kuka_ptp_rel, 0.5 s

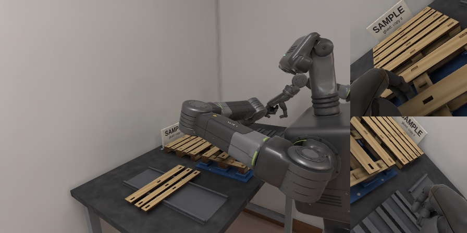R joints 98 111 -67 121 105 -70 -5, 346 -451 126, 0 0 -100, 96 29 0, 27, tips 16 18 107, 16 76 108, 6 44 74, -10 40 66, -22 39 59. L joints 115 -3 -93 105 67 -92 111, 414 -134 70, 0 -6 -100, -100 -1 0, 32, tips 16 -22 125, 24 -69 126, 6 -69 125, -10 -43 56, -22 -42 51. Torso joints 170. Base. Camera -46 737 502, 65 -71 -27, -75 -66 -8

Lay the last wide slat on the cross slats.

R: PTP_REL {A1 -0.02, A2 0.00, A3 -0.05, A4 0.00, A5 -0.01, A6 0.04, A7 -0.02}
R: GRIP(27.1)
L: PTP_REL {A1 -2.95, A2 0.04, A3 0.63, A4 0.18, A5 -2.58, A6 -1.31, A7 -0.20}
L: GRIP(16.9)
